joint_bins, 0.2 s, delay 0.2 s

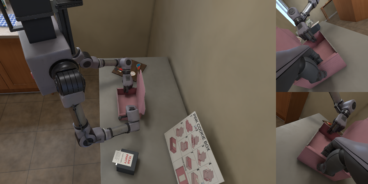R joints -5 13 84 -126 68 100, 379 -152 51, 3 6 -100, 39 92 7, 5, tips 15 36 124, 21 55 125, 5 56 126, -12 43 56, -28 40 51. L joints 27 1 45 -141 89 64, 465 73 52, -2 -7 -100, 33 94 -7, 5, tips 15 -38 124, 21 -58 125, 5 -58 125, -12 -42 56, -28 -39 51. Torso joints 579. Base. Camera -25 -833 1252, 36 54 -76, 88 -48 8

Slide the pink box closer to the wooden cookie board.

128 128 128 128 128 128 18 128 125 129 128 129 128 128 130 129 128 128 128 128 128 128 128 128 128 128 128 128 18 128 131 129 128 126 128 128 127 128 128 129 128 128 129 128 128 128 128 128
